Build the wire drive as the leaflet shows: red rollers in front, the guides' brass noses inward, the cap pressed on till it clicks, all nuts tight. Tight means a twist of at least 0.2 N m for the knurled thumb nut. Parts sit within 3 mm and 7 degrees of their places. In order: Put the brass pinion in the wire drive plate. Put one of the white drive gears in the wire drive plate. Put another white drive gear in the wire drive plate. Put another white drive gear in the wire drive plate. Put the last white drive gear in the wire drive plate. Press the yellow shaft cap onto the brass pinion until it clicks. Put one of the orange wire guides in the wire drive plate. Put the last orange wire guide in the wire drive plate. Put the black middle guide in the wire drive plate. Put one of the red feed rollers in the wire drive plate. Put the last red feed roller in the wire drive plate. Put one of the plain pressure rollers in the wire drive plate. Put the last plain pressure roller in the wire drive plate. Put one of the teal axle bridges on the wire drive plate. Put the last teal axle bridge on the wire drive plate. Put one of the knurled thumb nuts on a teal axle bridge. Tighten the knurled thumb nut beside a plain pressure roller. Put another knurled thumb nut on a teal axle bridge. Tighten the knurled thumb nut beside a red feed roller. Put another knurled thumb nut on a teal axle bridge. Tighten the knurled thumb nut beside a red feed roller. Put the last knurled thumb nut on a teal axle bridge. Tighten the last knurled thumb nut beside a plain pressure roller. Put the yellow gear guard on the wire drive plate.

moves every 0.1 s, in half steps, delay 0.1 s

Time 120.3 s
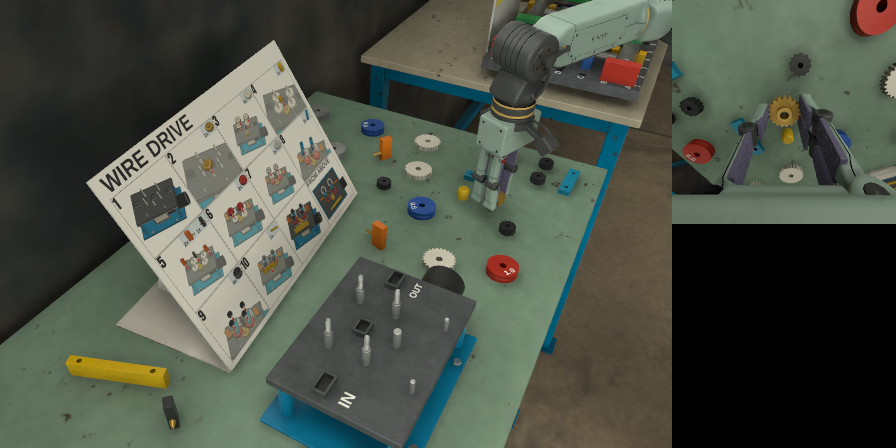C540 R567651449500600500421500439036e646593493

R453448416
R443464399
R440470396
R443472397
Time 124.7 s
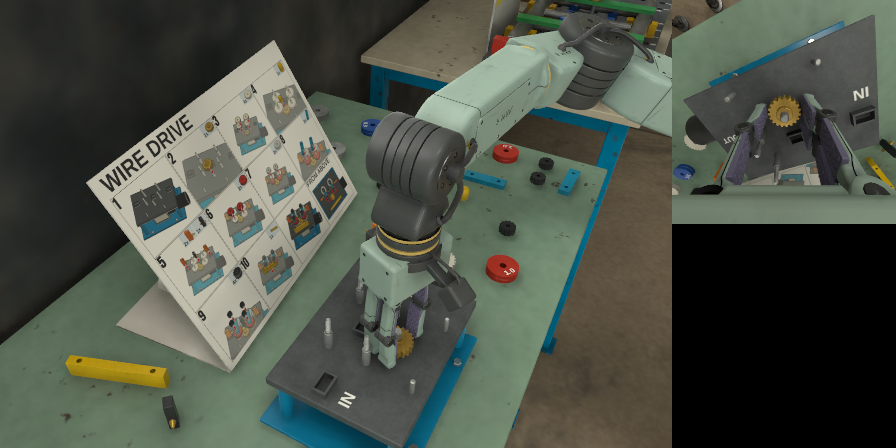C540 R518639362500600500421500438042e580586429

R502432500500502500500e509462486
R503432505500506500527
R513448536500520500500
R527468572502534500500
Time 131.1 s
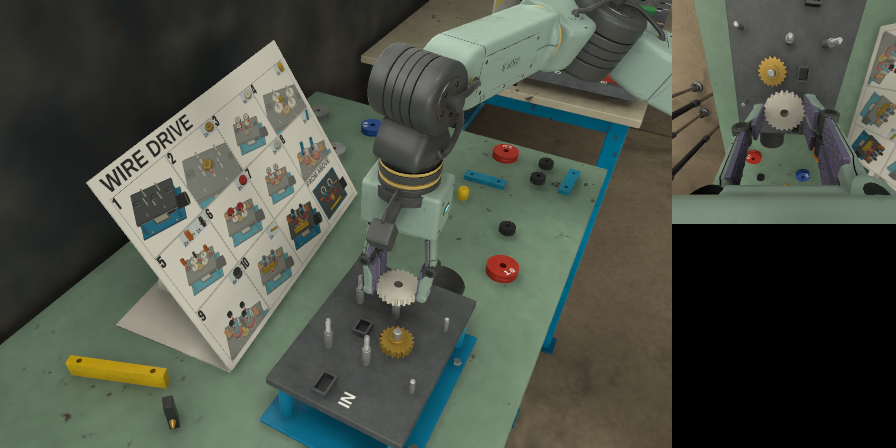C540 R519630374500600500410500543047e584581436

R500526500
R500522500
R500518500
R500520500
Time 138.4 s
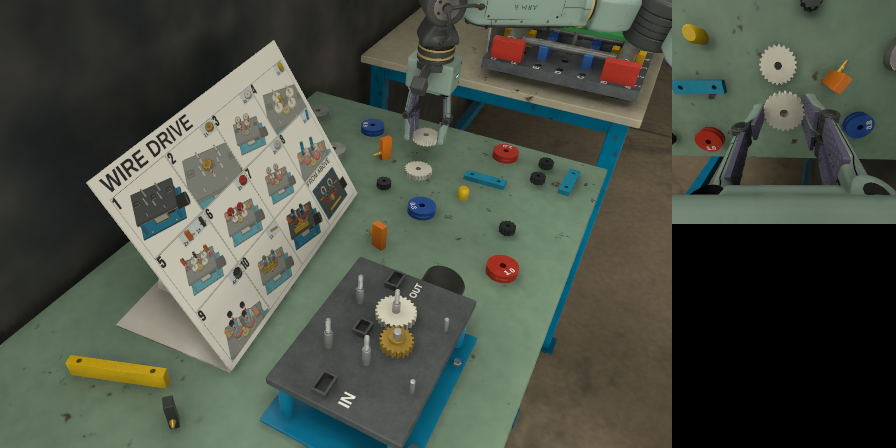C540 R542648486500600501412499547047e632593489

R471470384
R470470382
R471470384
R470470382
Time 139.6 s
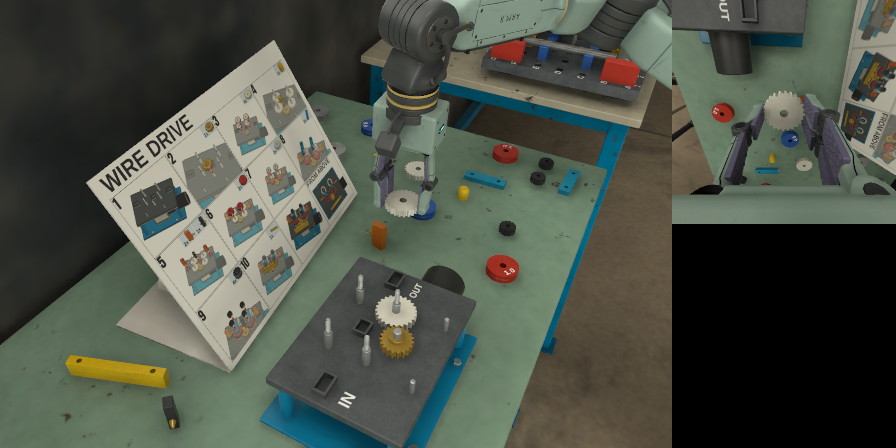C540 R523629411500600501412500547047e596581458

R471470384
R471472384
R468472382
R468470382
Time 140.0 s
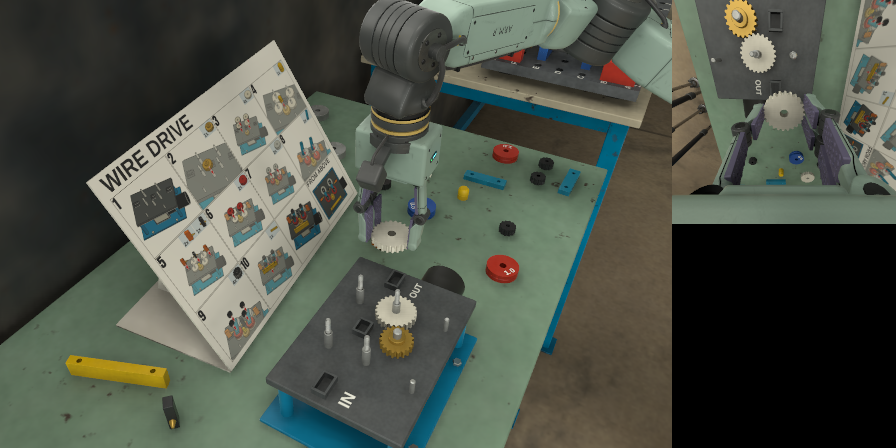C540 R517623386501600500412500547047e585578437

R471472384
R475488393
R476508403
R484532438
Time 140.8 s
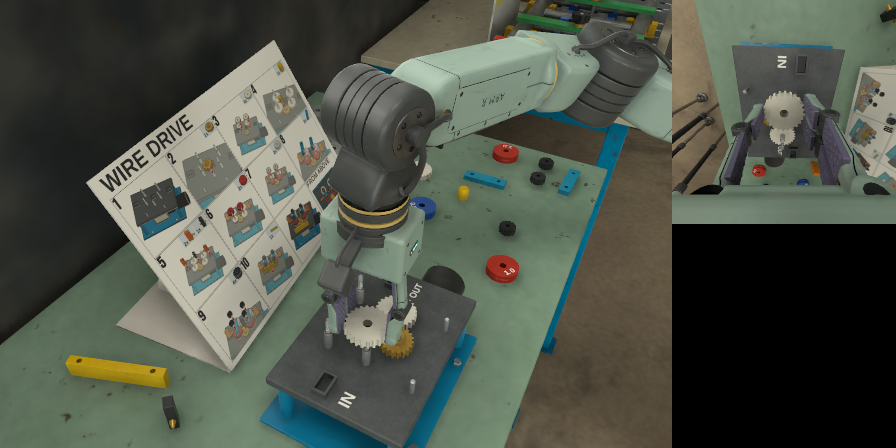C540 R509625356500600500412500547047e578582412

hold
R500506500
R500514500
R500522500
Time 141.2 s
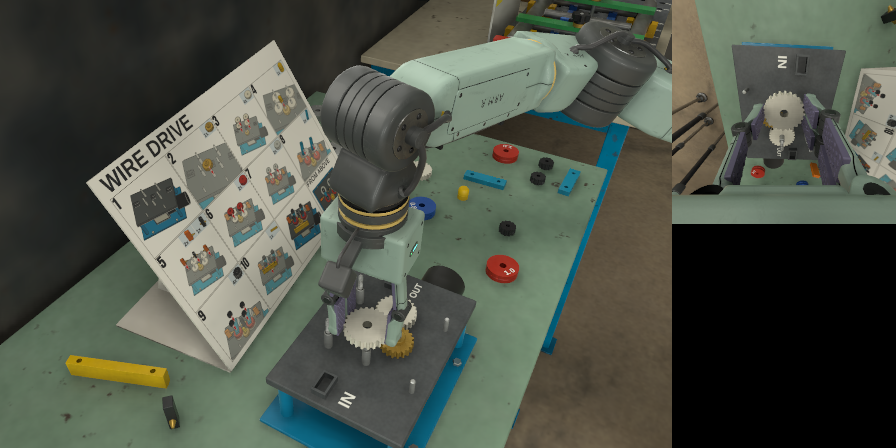C540 R509626356500600500411500546047e578583412

R500528500
R500528500
R500524500
R500520500
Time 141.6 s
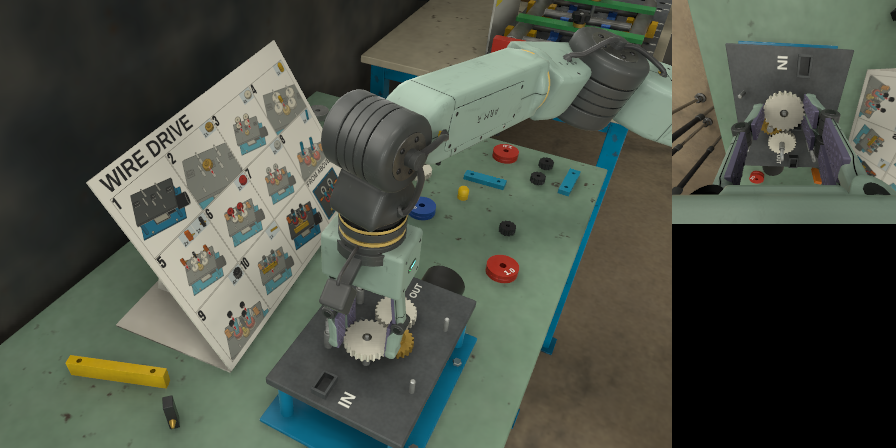C540 R509632356500600500411500546047e577585414

R500520500
R500522500
R500524500
R500522500
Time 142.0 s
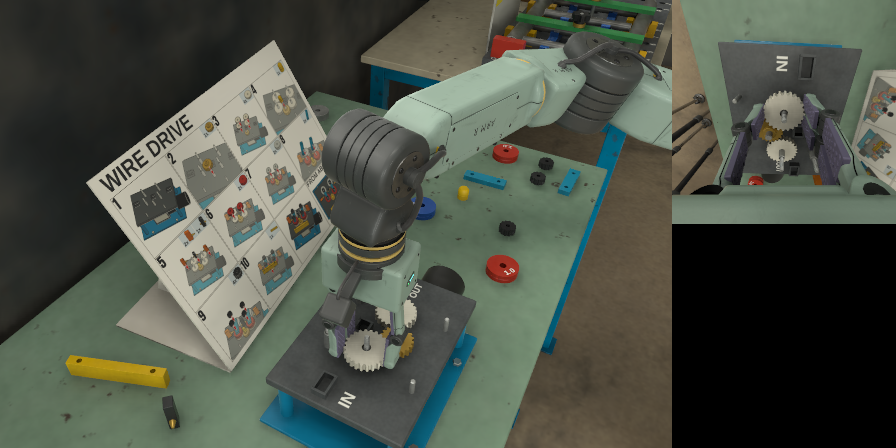C540 R509637356500600500411500546047e576587415

R500518500
R500512500
hold
R500500500
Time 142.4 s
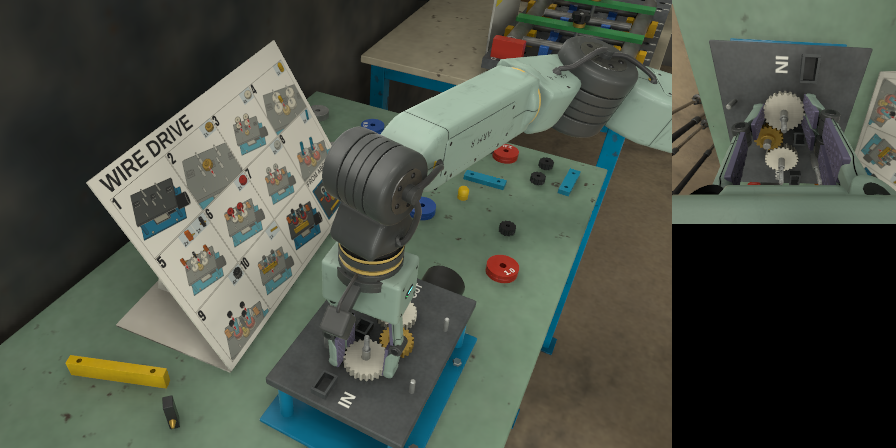C540 R509640356500600500411500546047e576589416

hold
R500500500500500500510
R500500500500500500507
hold
hold
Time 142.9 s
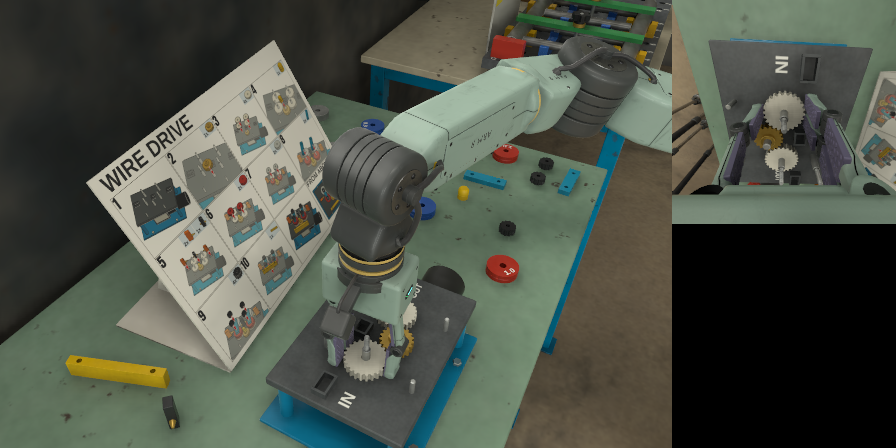C540 R509640356500600500411500546054e576589416

hold
hold
R500474500
R500448500
R500430500
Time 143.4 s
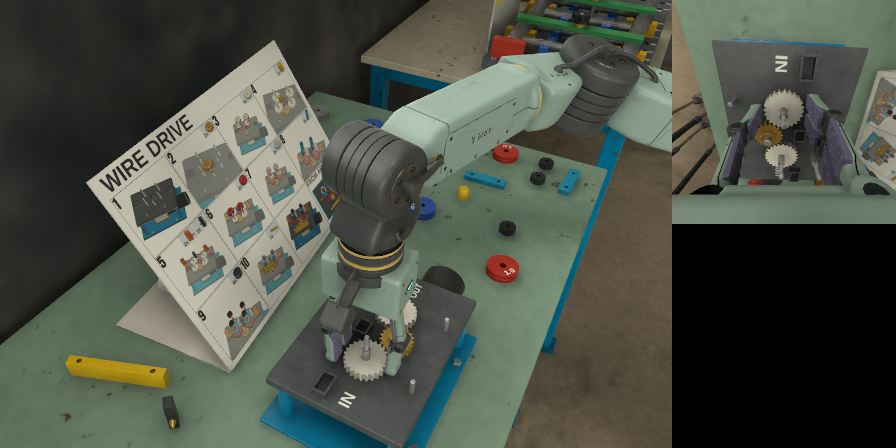C540 R509636356500600500411500546054e576588415

R501430504500500500515
R505432525
R515442552500498500500
R522478587
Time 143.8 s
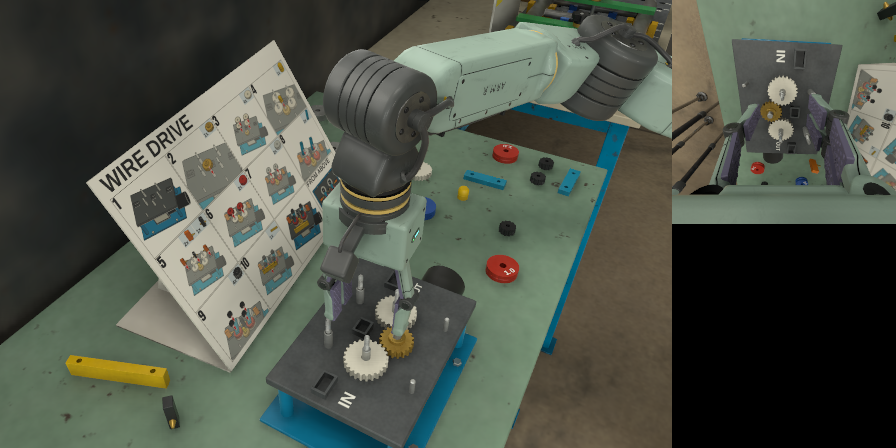C540 R510620361500600500411500546068e579580416

R526512611500498498500
R528532621500498498500
R531534622500496498500
R531532622
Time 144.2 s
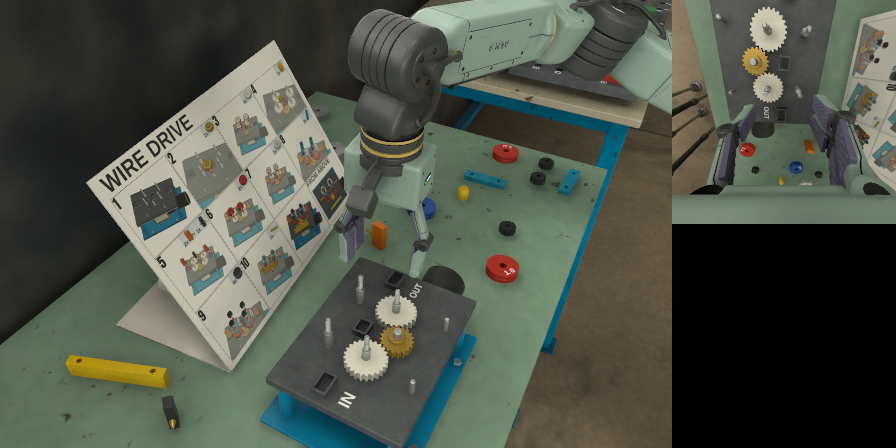C540 R516625386499600500410500544069e586580441

R531532622
R530534620502498498500
R530532618
R528532621500498500500
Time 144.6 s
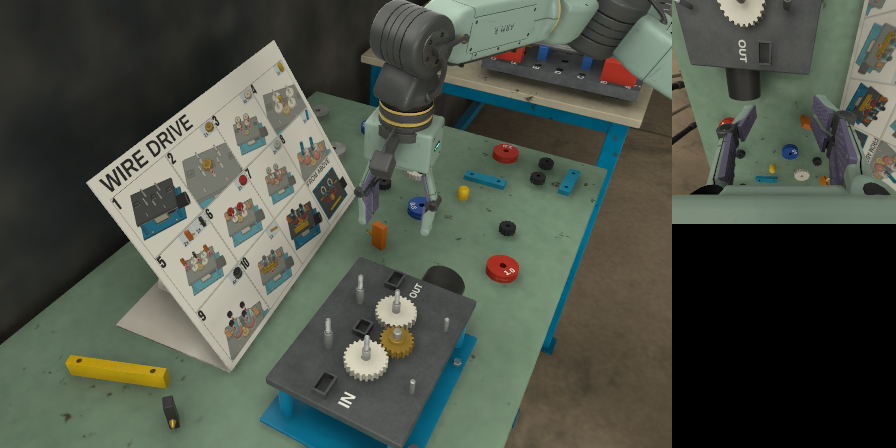C540 R523632412500600500410500543069e597583461

R528532621500498500500
R530530618500496498500
R530532620
R530532620502498500500
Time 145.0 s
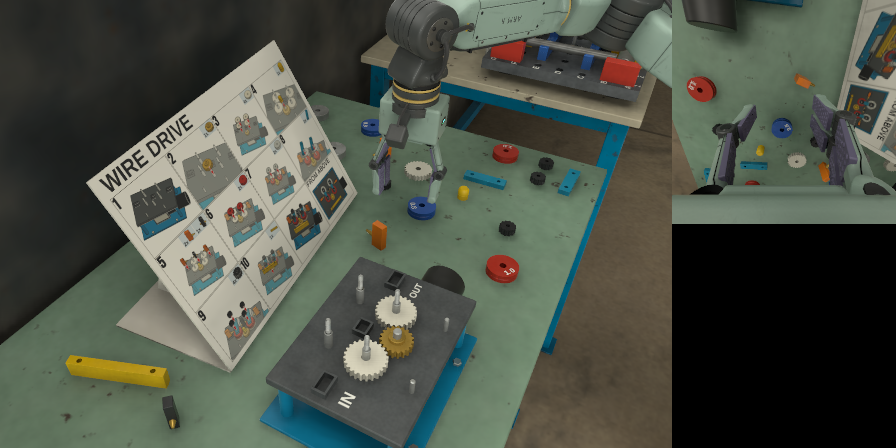C540 R529638438500600499409500541069e611587476

R530532618502498500500
R530532620
R528530619500498500500
R529532616500498500500
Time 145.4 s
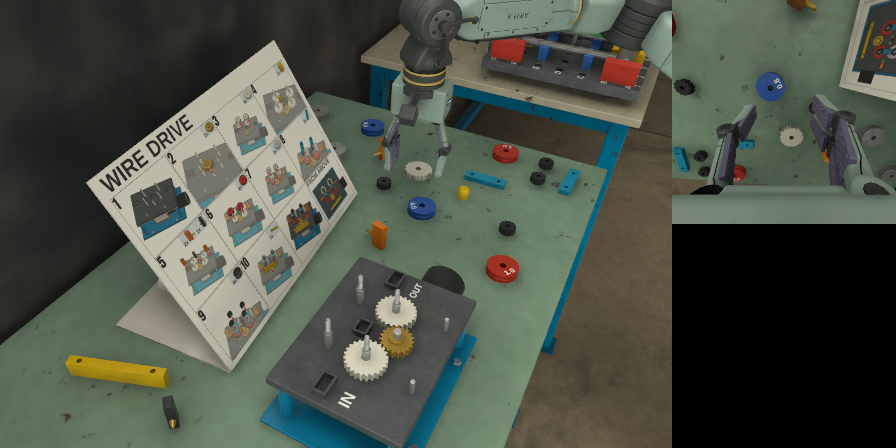C540 R536645463500600500408500539069e623592485

R525534603
R518540570502498500500
R509542537502498500500
R502528512
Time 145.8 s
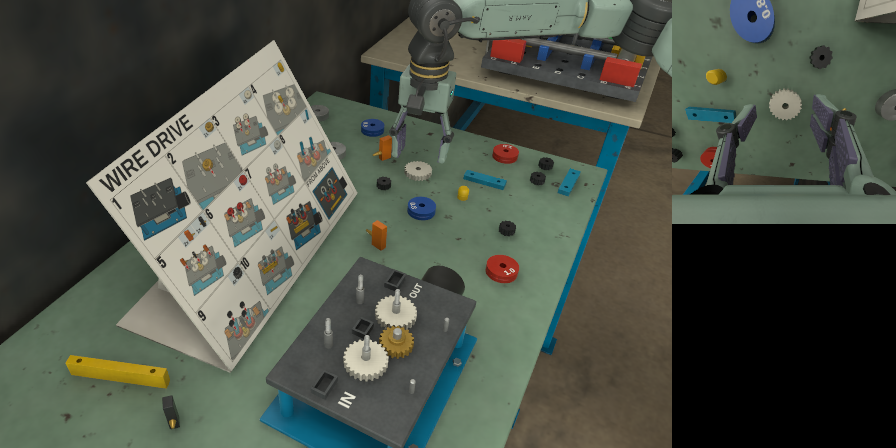C540 R540653479500600500407500538069e629597489

hold
hold
hold
R500514502
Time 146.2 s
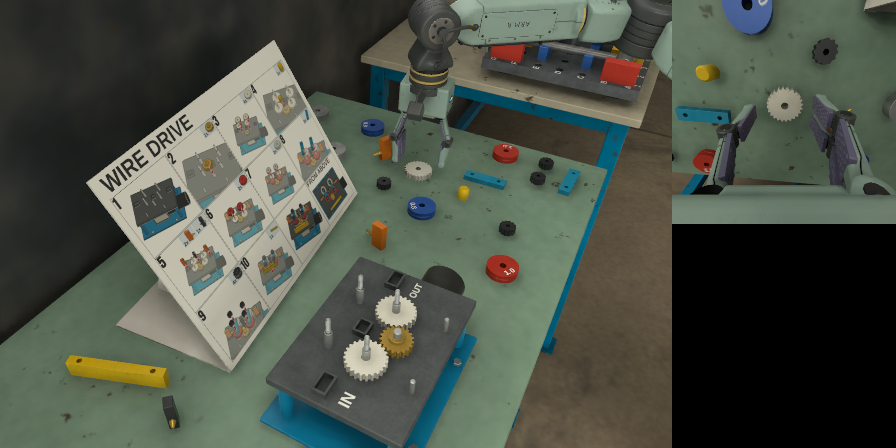C540 R540655480500600500407500538069e630597489

R499528504
R498532502
R500526500
R502514498
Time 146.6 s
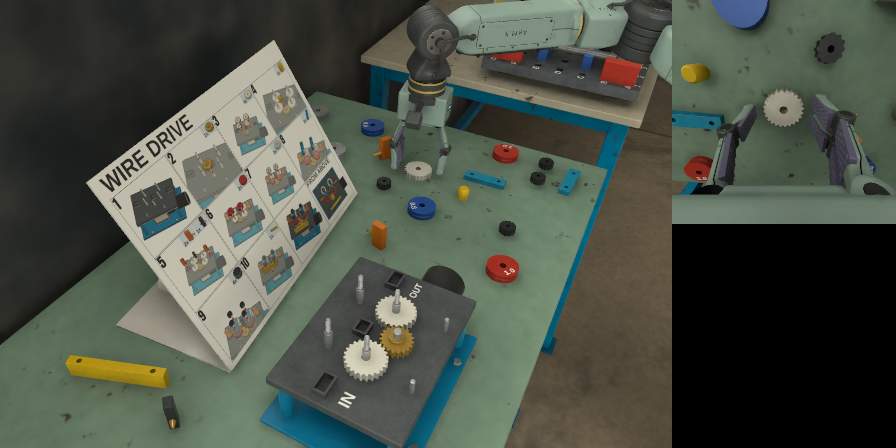C540 R539660480500600500407500538069e629600489

R500504500
hold
R500500500500500500460
R500500500500500500460
R500500500500500500460
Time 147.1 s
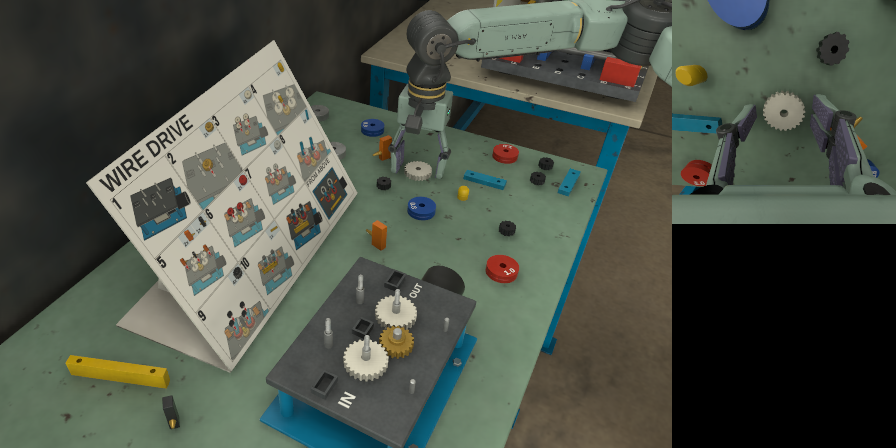C540 R539661480500600500407500538068e629600489

R500500500500500500460
R500500500500500500460
R500500500500500500460
R500500500500500500490
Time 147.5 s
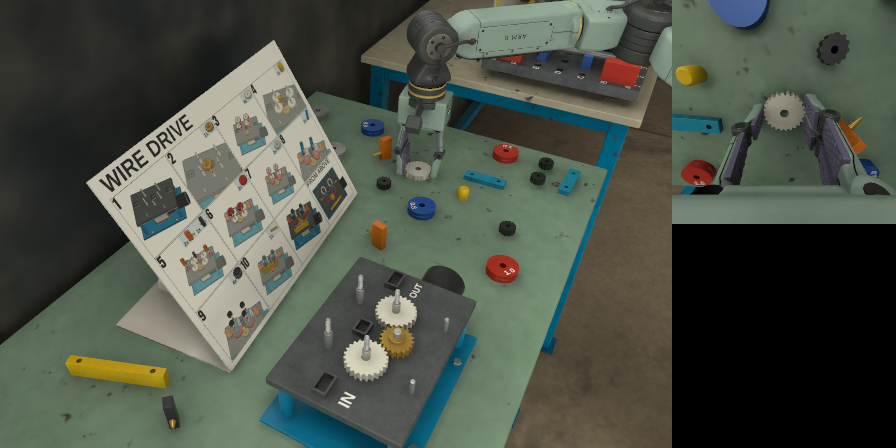C540 R540661480500600500407500538047e629600489

R500500500500500500490
R500500500500500500490
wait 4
R500472500500496500500
R496448491500492500500
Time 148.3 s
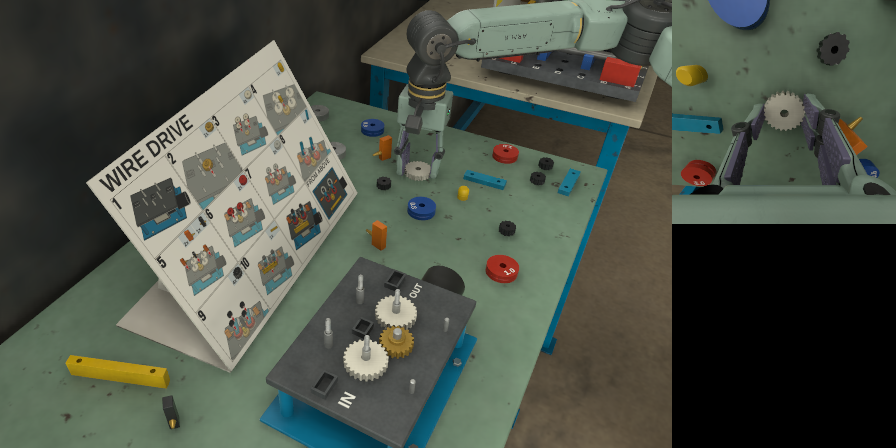C540 R540661480500600500407500538047e629599489

R487442454500488500500
R473452416500482500500
R466458391500478500500
R462460383500478500500
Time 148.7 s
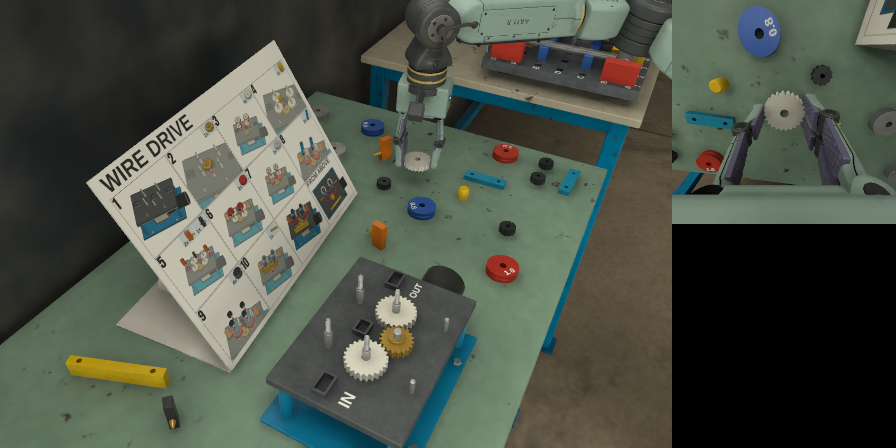C540 R536649468500600500404500527047e623594485

R464462381500478500500
R465464385500480498500
R463464387500480500500
R462462383498478500500
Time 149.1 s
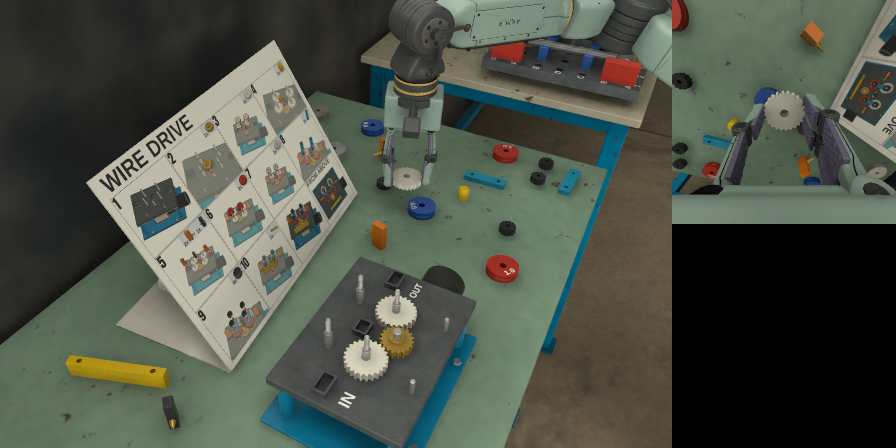C540 R528641443500600501401500512047e609589475

R464462381498478500500
R464462383500478500500
R464464383500478500500
R462464383498478500500
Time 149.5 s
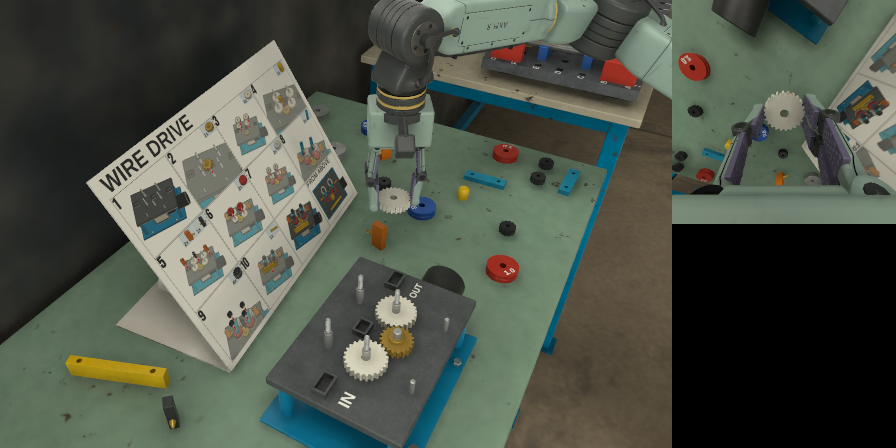C540 R520633418501600500400501496047e595586460

R462462383498478502500
R465462387500480502500
R468466390500480502500
R469472398500480502500
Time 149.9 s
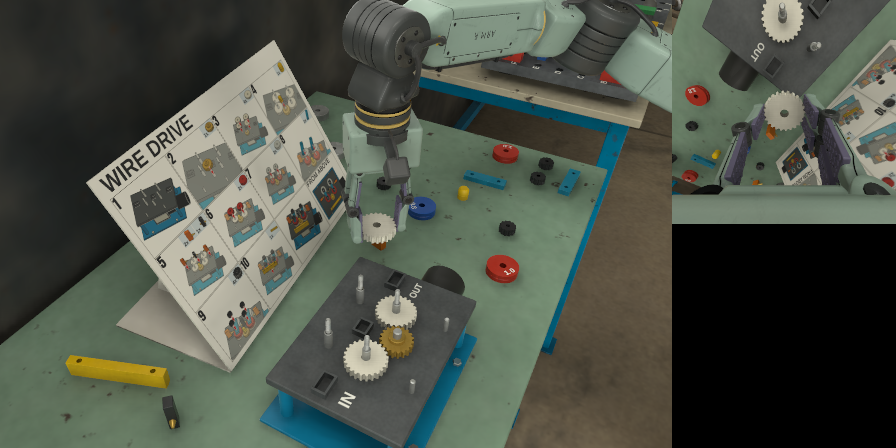C540 R512625393501600500402501480047e584583440

R477496425500484502500
R486520460500488500500
R493522485498492500500
hold
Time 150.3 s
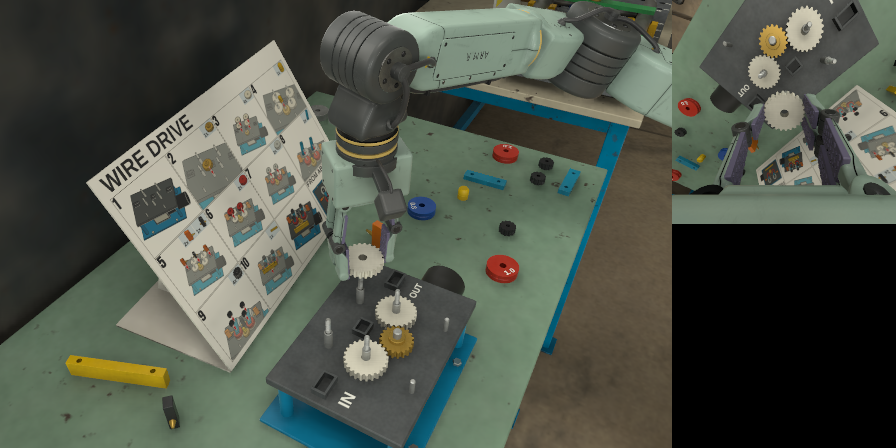C540 R508624380501600500405501470047e580584430

hold
hold
R500508502
R500516502
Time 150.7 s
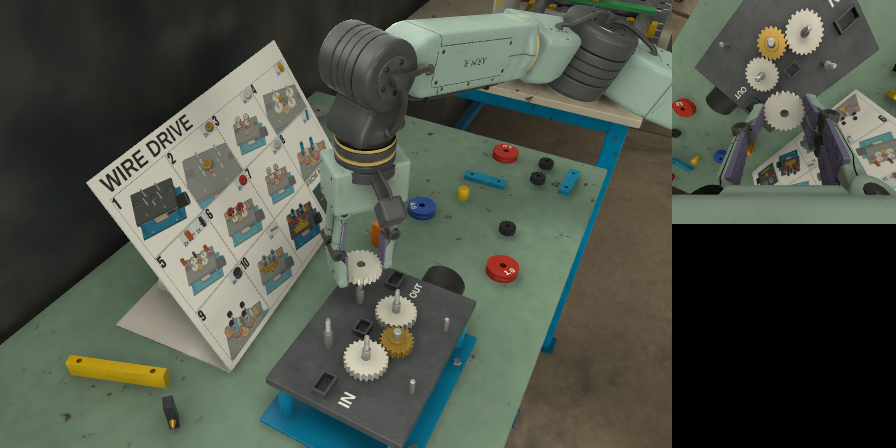C540 R508625379500600500405500469047e580584430

R500524502
R500528500
R500528500
R500524500
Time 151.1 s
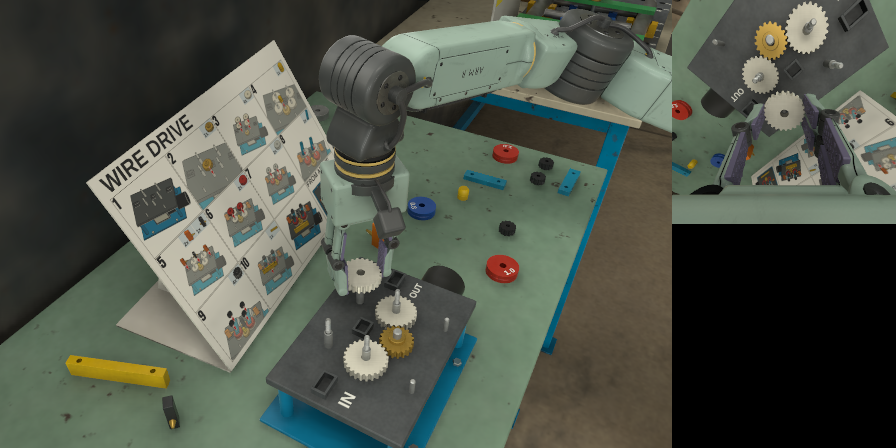C540 R508631380500600500405500469047e580587432

R500520500
R500518500
R500520500
R500524500
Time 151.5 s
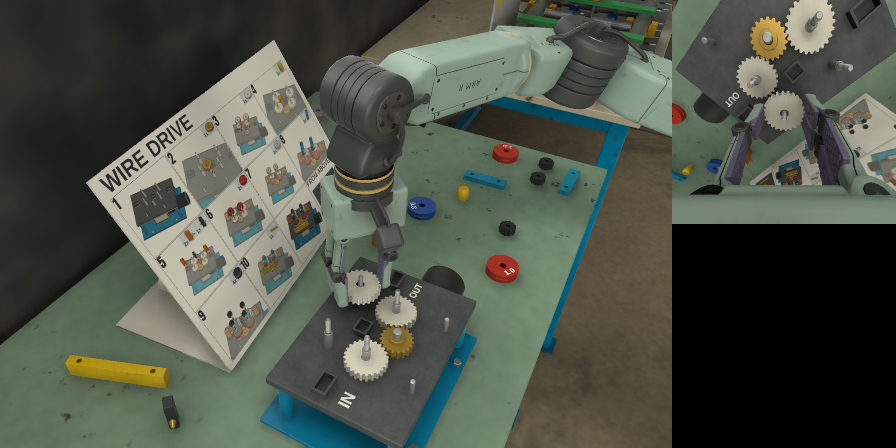C540 R508635380500600500405500469047e580589433

R500522500
R500520500
hold
R500504500
